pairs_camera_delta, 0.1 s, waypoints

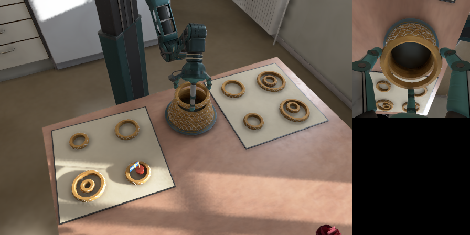R 65 -98 1121, 0 63 78, 4 -78 63, 138, tips 0 -78 154, 66 38 153, -67 38 153. Base. Camera 948, 0 -63 -78

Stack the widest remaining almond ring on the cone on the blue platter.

position x=+0 y=+1 z=+1 rotation rx=-0.1 ry=+0.1 rz=+0.2 grip=-15 thumb thumb_x=-1 thumb_y=+8 thumb_z=+2 index index_x=-13 index_y=-6 index_z=+3 middle middle_x=+14 middle_y=-9 middle_z=+3 | base forward=+0 left=+0 turn_left=+0.0
